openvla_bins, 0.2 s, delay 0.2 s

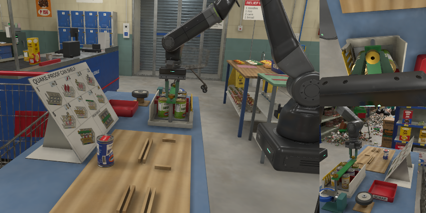R 51 -49 1097, -3 96 29, -99 -6 9, 29. Base. Camera 419, 4 -96 -29

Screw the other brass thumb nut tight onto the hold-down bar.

128 128 128 128 128 128 0 128 128 128
